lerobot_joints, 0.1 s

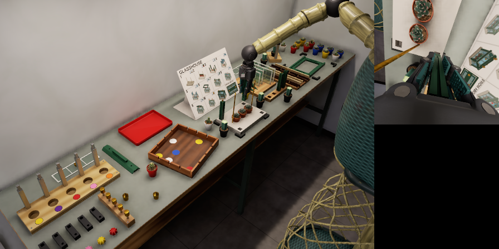R joints 105 34 51 96 -78 -59 -35, 779 -175 128, -1 0 -100, 100 -2 -1, 19. Torso joints 806. Base. Camera -73 1218 1134, 54 -57 -62, -73 -69 0
{"j1.pos": 105.3, "j2.pos": 34.0, "j3.pos": 50.9, "j4.pos": 95.5, "j5.pos": -78.2, "j6.pos": -59.4, "j7.pos": -35.4, "grip.pos": 17, "t1.pos": 806.3, "forward.pos": 0.0, "left.pos": 0.0, "turn_left.pos": 0.0}

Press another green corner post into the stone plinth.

{"j1.pos": 105.1, "j2.pos": 34.0, "j3.pos": 50.8, "j4.pos": 95.5, "j5.pos": -78.5, "j6.pos": -59.1, "j7.pos": -35.3, "grip.pos": 0, "t1.pos": 806.4, "forward.pos": 0.0, "left.pos": 0.0, "turn_left.pos": 0.0}
